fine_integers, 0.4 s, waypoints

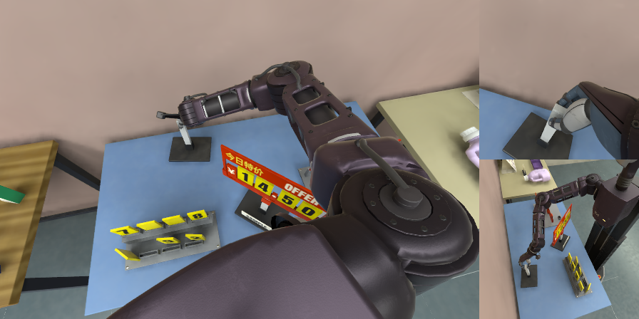R 610 -82 167, 17 35 -92, 89 -46 -1, 9, tips 12 28 105, 17 50 106, 3 49 105, -10 63 102, -23 64 92. Base. Camera 109 -35 734, 42 -24 -88, -50 -87 0
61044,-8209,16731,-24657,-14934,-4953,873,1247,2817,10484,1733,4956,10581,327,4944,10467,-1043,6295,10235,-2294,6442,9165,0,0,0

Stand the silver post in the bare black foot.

60985,-8229,14324,-24657,-14930,-4956,0,1360,4904,9680,1685,3904,10193,376,4050,10061,-1046,6327,10230,-2280,6491,9168,-9,0,1
